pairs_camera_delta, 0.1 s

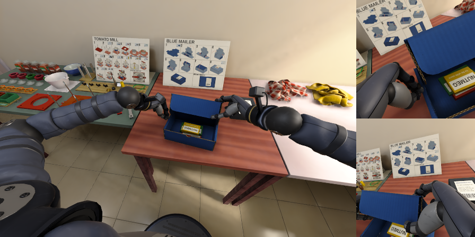R 146 -32 515, -72 25 65, 29 -74 60, 55, tips 16 13 124, 24 82 126, 7 84 125, -10 40 66, -22 39 60. L -55 -9 615, 32 69 64, -29 72 -63, 0, tips 13 -42 122, 24 -45 124, 5 -51 126, -10 -42 60, -21 -40 54. Base. Camera 525, 0 -69 -73

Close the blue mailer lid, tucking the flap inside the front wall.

R: position x=-6 y=+24 z=+6 rotation rx=+6.5 ry=+1.5 rz=-1.4 grip=-1 thumb thumb_x=-2 thumb_y=+0 thumb_z=+0 index index_x=+0 index_y=+0 index_z=+0 middle middle_x=+0 middle_y=-2 middle_z=+0 ring ring_x=+0 ring_y=+0 ring_z=+0 little little_x=+0 little_y=+0 little_z=+0 | L: position x=+1 y=+19 z=+15 rotation rx=-1.6 ry=-1.0 rz=+1.5 thumb thumb_x=+1 thumb_y=-1 thumb_z=+0 index index_x=+2 index_y=-6 index_z=+2 middle middle_x=+0 middle_y=+1 middle_z=+0 ring ring_x=+0 ring_y=+0 ring_z=+0 little little_x=+0 little_y=+0 little_z=+0 | base forward=+0 left=+0 turn_left=+0.0
